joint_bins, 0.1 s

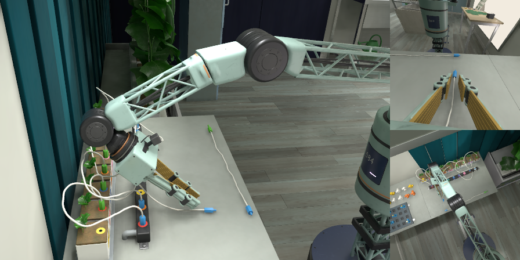R joints -9 76 39 13 110 16, 856 194 877, -73 10 -67, 14 99 -1, 24. Torso joints 133. Base. Camera 1007 1041 1583, -16 -86 -49, -99 16 4

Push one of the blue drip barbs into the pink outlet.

128 128 128 128 128 128 35 128 128 128 128
